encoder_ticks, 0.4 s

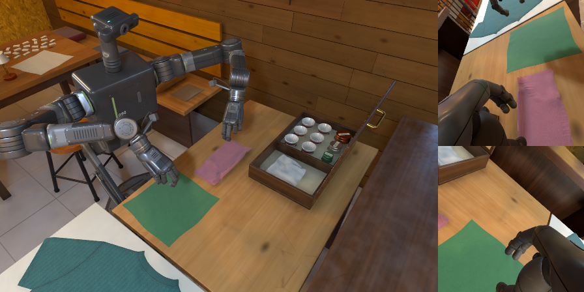R joints 128 43 -109 113 -98 61 -120, 509 -122 155, -6 4 -100, 97 25 -5, 44, tips 15 17 124, 24 76 126, 6 76 125, -10 40 66, -22 39 59. L joints 115 63 -98 108 109 -62 -16, 476 218 134, -4 4 -100, -51 86 5, 46, tips 15 -16 124, 24 -77 125, 6 -77 125, -10 -40 66, -21 -39 59. Torso joints 192. Base. Camera 1130 -452 899, -54 51 -67, 70 72 -2
3501,2542,805,3330,936,2743,683,44,15,17,124,24,76,126,6,76,125,-10,40,66,-22,39,59,3354,2763,938,3276,3283,1347,1868,46,15,-16,124,24,-77,125,6,-77,125,-10,-40,66,-21,-39,59,192,0,0,2048

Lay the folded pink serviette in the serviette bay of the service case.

3541,2645,783,3357,952,2734,603,44,15,17,124,23,77,126,6,76,125,-10,41,66,-21,39,59,3355,2734,937,3240,3389,1329,1681,46,15,-16,124,24,-77,125,6,-78,125,-10,-40,66,-21,-39,59,188,0,0,2048
